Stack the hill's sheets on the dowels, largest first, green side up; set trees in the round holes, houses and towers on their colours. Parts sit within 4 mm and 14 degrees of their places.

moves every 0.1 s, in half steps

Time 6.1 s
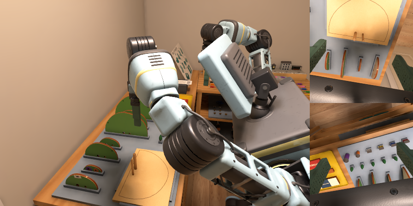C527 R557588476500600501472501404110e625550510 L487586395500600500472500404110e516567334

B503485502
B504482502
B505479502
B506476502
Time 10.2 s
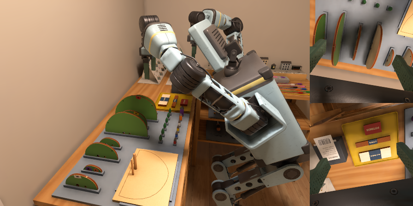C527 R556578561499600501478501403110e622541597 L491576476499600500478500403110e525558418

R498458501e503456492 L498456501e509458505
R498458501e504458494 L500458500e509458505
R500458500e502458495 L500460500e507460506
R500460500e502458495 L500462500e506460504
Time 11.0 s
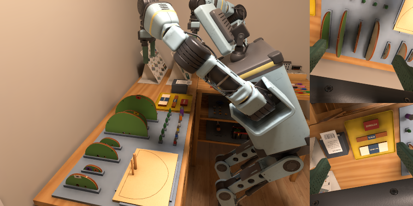C527 R555562562500600501478501403110e623524595 L490560476499600500478499403110e528541419

hold
hold
hold
hold
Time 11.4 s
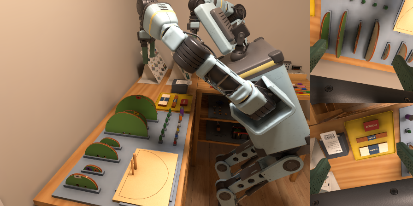C527 R555563562500600500477500403110e623524595 L490561476500600499478499402110e528541419

L500498500 E510502
E535508
E568515
E599521
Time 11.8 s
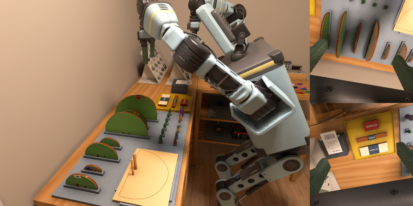C527 R555563562500600500477500403110e623524595 L490561476500600499478499402110e528541419

E615524
E613524
E592520
E558513
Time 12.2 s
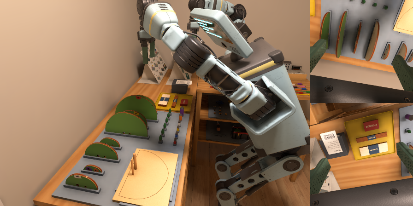C527 R555563562500600500477500403110e623524595 L490561476500600499478499402110e528541419

hold
hold
hold
hold
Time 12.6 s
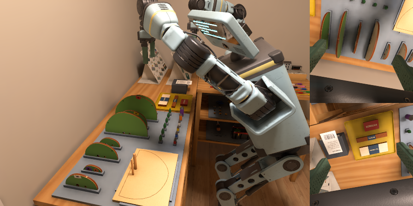C527 R555563562500600500477500403110e623524595 L490561476500600499478499402110e528541419

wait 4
L501500504503498499500
L503502509506498500500
L505504516511496499500
L506502521514494496500e502500492
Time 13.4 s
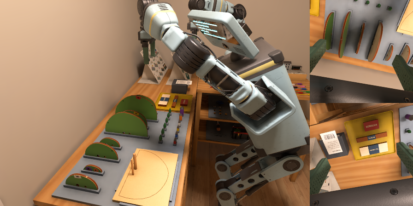C527 R555563562500600500477500403110e623524595 L491561478500600504479504402110e527542418

L507502523516492495500e502498492
L512502529519490493500e501500490
L517500534521488492500e500502487
L519498539524484489500e500502487
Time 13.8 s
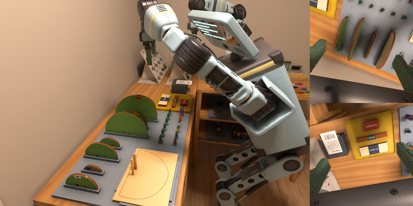C527 R555563562500600500477500403110e623524595 L493562483504599515486516402110e528542416

L522494544528482485500e499504483
L523490547531480482500e500504481
L529486549532480477500e500504479
L531482549534476473500e500506479
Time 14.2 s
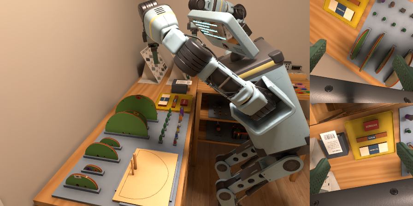C527 R555563562500600500477500403110e623524595 L499560494513591540505539408110e528542413

L533474550535474467500e501506477
L535466551535472461500e501506477
L535456549536468457500e499506475
L534450546534468450500e500510473
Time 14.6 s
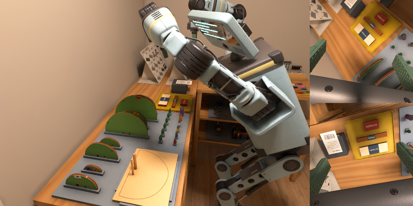C527 R555563562500600500477500403110e623524595 L506553505525572565537555425110e528544408

L529444540534466444500e500508473
L522438536534466437500e503508471
L514432529534466431500e503510470
L504428522532466424500e503510471
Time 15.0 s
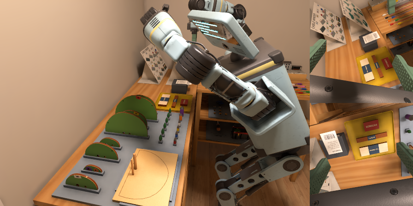C527 R555563562500600500477500403110e623524595 L511540513531539587577543453110e528545402

L494426513530466417500e503510470
L484432505527468412500e503512470
L469440499526468408500e503514470
L455448490526468403500e506514468
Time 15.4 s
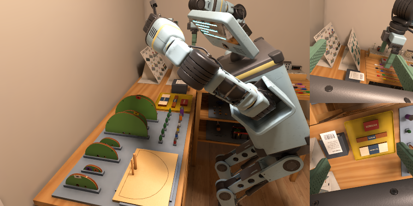C527 R555563562500600500477500403110e623524595 L508525515520502598597490480110e529547396

L445460483525470399500e506514468
L436474476524472396500
L430494470522472394500
L425516464522472394500
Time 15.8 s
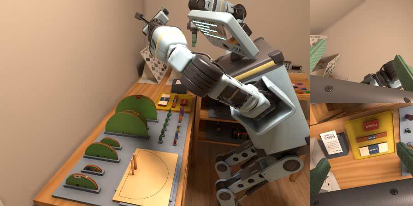C527 R555563562500600500477500403110e623524595 L495519510490480598566425491110e531550389

L425536458522470394500
L428556455520470393500
L436574451519470393500
L447590448517468397500
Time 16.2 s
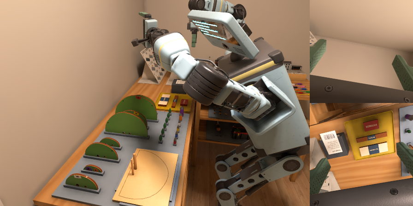C527 R555563562500600500477500403110e623524595 L480530501455489589494401484110e533553382

L461602444516464400500
L470602441514462406500
L479594439511460416500
L487584441509458425500
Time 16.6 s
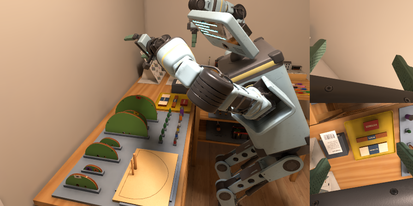C527 R555563562500600500477500403110e623524595 L473552488435519573439429464110e535556377

R500500500 L492572451506458433500
L496560465504458439500
L501552477504458447500e486492525
L505548485503460451500e480496531
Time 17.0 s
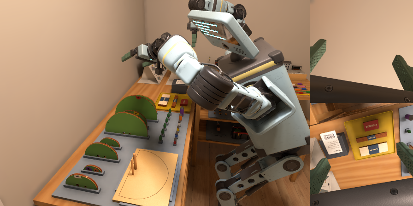C527 R555563562500600500477500403110e623524595 L472565480430548553429463440110e534555379

L507552498502460453500e474494544
L509554518502462454500e467494559
L513558531500464458500e462502568
L518556537499468462500e464504570
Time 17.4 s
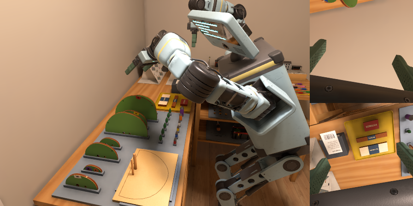C527 R555563562500600500477500403110e623524595 L474577482438571535440487421110e527554391

L520552538498470466500e467508567
L523546534497472468500e470512564
L527544529496474472500e475514559
L527538527495476475500e480514552
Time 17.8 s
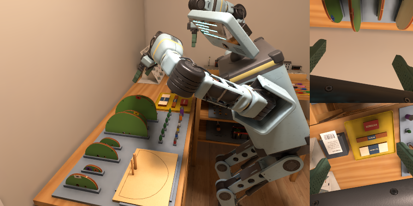C527 R555563562500600500477500403110e623524595 L478586489450583523455498411110e521557404

L526532525496478480500e483514549
L525528520495480482500e487512542
L524524516495484484500e489512536
L521518515495488488500e491512531
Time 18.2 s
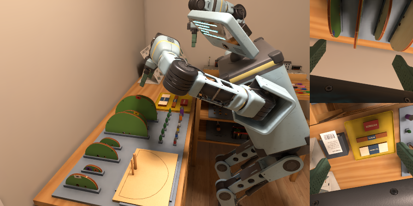C527 R555563562500600500477500403110e623524595 L484594494462592512471500404110e518559414

L515516511497490491500
L512514508498492493500
L509506505497494495500
L505504504
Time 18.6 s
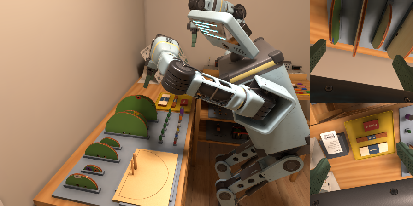C527 R555563562500600500477500403110e623524595 L487597496466594507477499403110e517561418

hold
hold
L496510501500500500460
L491522501500500500460
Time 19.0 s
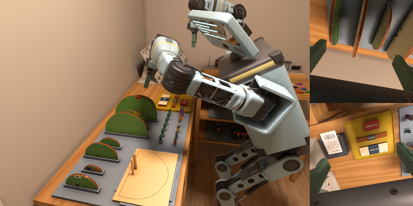C527 R555563562500600500477500403110e623524595 L487597496466594507477499403109e517561418

L486538504502500501460
L482550505502500501460
L479556506500500500462
L479556506
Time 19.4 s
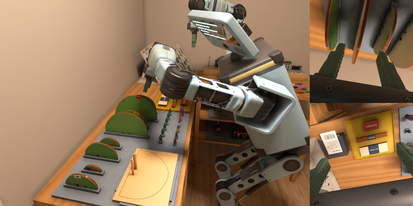C527 R555563562500600500477500403110e623524595 L484606497466594507478500403053e515567419

L479556506502500501500
L479556506
L480552504
L484544505
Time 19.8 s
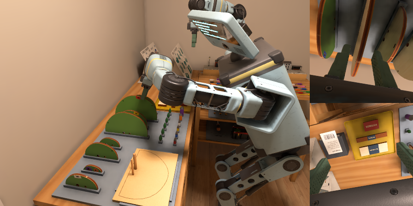C527 R555563562500600500477500403110e623524595 L479619499466594508478500403036e513574419

L488530505
L495518503
L497506501
L500502500
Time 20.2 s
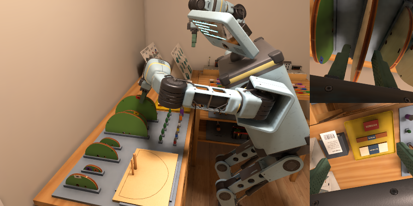C527 R555563562500600500477500403110e623524595 L477624499466594508478500403036e512576420

hold
L500500500500500500464
hold
L500500500
hold
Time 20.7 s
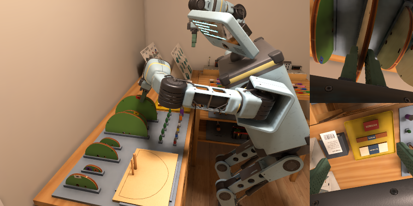C527 R555563562500600500477500403110e623524595 L477624499466594508478500403008e512576420

hold
hold
L500498500
L500486500e503488497
L501472498e505478497
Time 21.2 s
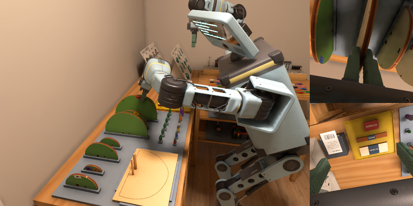C527 R555563562500600500477500403110e623524595 L477623499466594508477500403008e513575420

L503454497499504504500
L506440494496508507500
L513424485491514514500
L520414475487518521500
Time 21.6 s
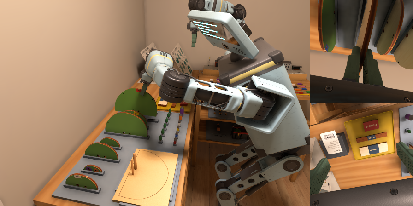C527 R555563562500600500477500403110e623524595 L479611498462592507472496404008e514569419

L524410463486522525500e521446465
L524414451484524524500e525448453
L514424433484524524500e528458437
L507434423483524526500
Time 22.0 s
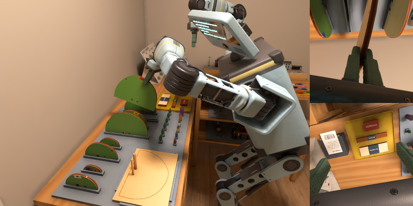C527 R555563562500600500477500403110e623524595 L483592487446584505458479412008e519558409

L500448412483524526500
L496460405483524526500
L489476400484522524500
L485490399484522524500e545526395
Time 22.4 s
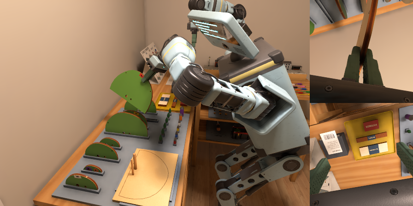C527 R555563562500600500477500403110e623524595 L482584467432573507449460424008e526559388

L483502399483522526500e552538393
L484510397485524527500e560554393
L482520396486524525500e570566394
L484524397483522526500e583566400
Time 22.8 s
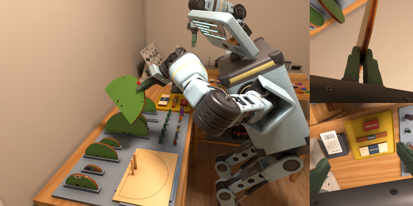C527 R555563562500600500477500403110e623524595 L479586445421559513446441439008e539570365

L486526397483522526500
L489528400485522527500
L495534402485522527500
L504536405485522527500
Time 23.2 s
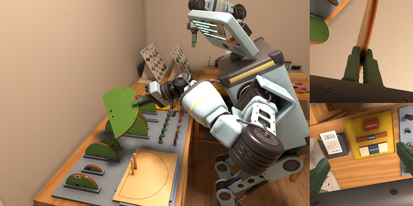C527 R555563562500600500477500403110e623524595 L476592423413544521451425456008e562586347

L514536408485522527500
L521540412485522529500
L529544419485522529500e634552485
L538544426485520527500e624538499
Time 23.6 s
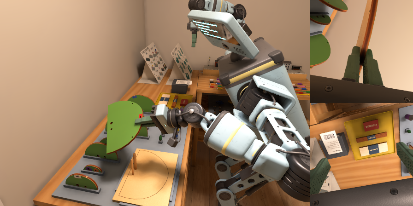C527 R555563562500600500477500403110e623524595 L479600406410531530460413471008e590598340

L537536442487516523500e597516505
L531530459488514517500e570490505
L527528467491512516500e553476504
L525524468493510517500
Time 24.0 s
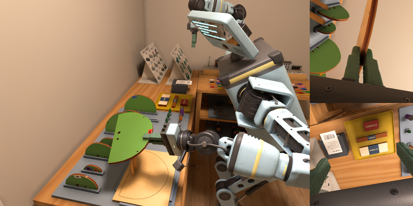C527 R555563562500600500477500403110e623524595 L488609394410519540473405484008e607597341

L525526468493510517500
L523528472491510514500
L524528476491510514500
L525532474490512518500
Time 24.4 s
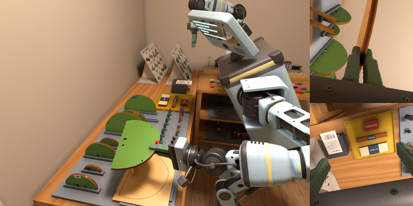C527 R555563562500600500477500403110e623524595 L493615388412512546483402492008e612584342

L527542475489514522500
L523546480490514520500
L514538490493510515500
L506528495496506507500
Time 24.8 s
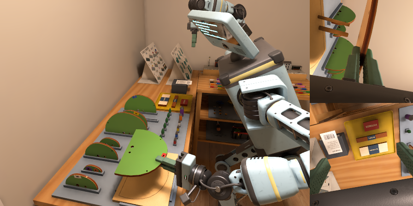C527 R555563561500600500477500403110e623524595 L498623383415504553495400500008e610584342

L502522501
L499516502499500502500
L500506500
hold
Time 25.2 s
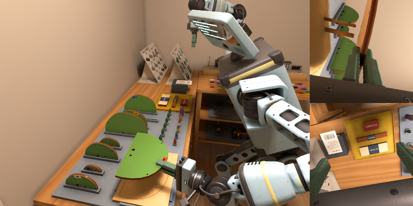C527 R555563562500600500477500403110e623524595 L498627383416503554498400501008e608585341

hold
L500500500
L500502500
L500506500
L502510501502502501500
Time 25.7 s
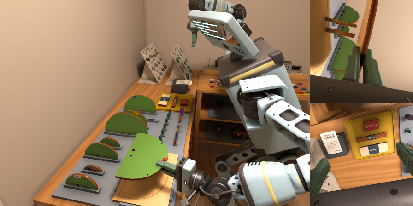C527 R555563562500600500477500403110e623524595 L498628383416503554498400501008e608585341

L502510501
L502510501
L501510503
L500510500
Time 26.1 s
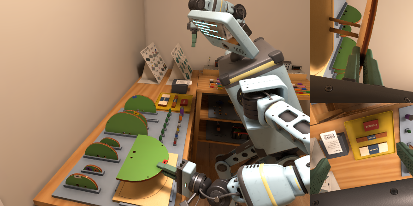C527 R555563562500600500477500403110e623524595 L498630383416502555498400501008e607586341

L500510500
L500510500
L500512500
L500512500
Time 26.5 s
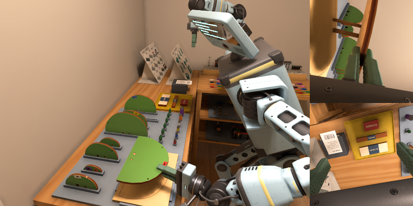C527 R555563562500600500477500403110e623524595 L498632383416502555498400501008e606587341

L500510500
L500510500
L500512500
L500512500
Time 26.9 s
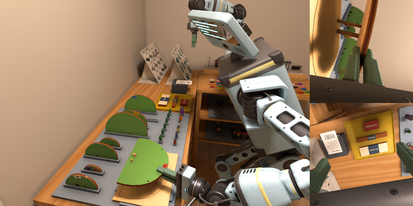C527 R555563562500600500477500403110e623524595 L498635383416502555498400501008e604588341

L500510500
L500510500
L500510500
L500510500
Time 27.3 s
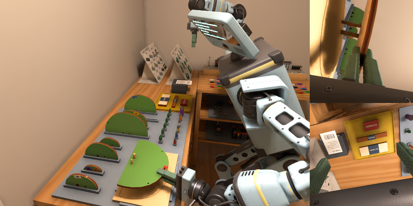C527 R555563562500600500477500403110e623524595 L498637383416503555498400501008e603589340

L500506500
hold
hold
L500500500498500499540
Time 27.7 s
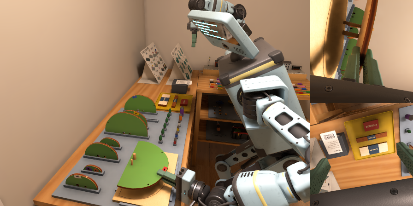C527 R555563562500600500477500403110e623524595 L498639383416503555498400501008e603589340

L500500500498500499540
L502500501500500500540
L502500501502500501540
L500500500502500501534
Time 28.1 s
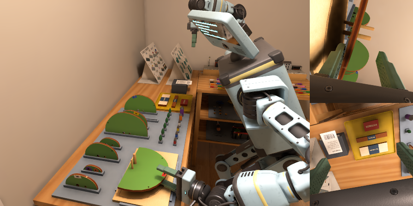C527 R555563562500600500477500403110e623524595 L499639383416503555497400501052e603589340

hold
hold
hold
L505500497
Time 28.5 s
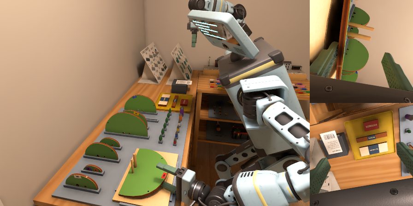C527 R555563562500600500477500403110e623524595 L498639383416503555497400501072e603589340

L513500491
L524498484
L534496477e536488505
L536492478501498496500
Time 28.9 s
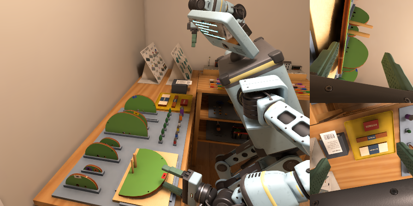C527 R555563562500600500477500403110e623524595 L504638380416503555497400501072e607587341

L526482485505494491500
L513470493509490484464
L506458500513484479500
L498452506516482476500
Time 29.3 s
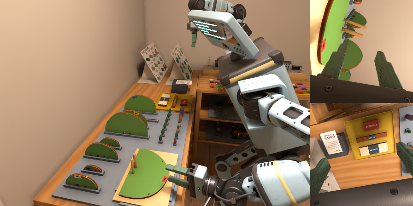C527 R555563562500600500477500403110e623524595 L507631378412510547484402492040e616581343

L486452512517480474500
L474460515517482474500
L471472518513484479500
L469480518510486482500
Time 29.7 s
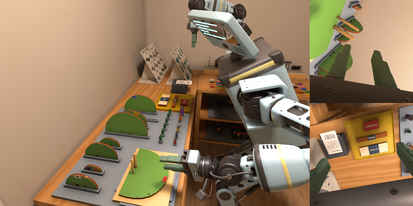C527 R555563562500600500477500403110e623524595 L501623382410522537469407479036e620580345

L469484518509488484500
L469486520509490484500e489592495
Re502502501 L468488522509490484500e473578494
L466490521507490485500e461554492
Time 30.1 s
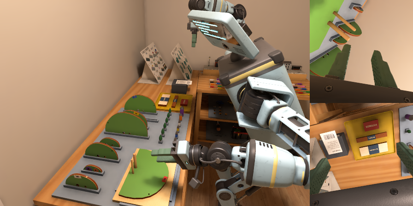C527 R555563562500600500477500403110e623524595 L495620386410530532461413470036e618598343

L466490523507488483500e444534491
L458488535511484478500
L450486547514480475500
L451484556515478473500
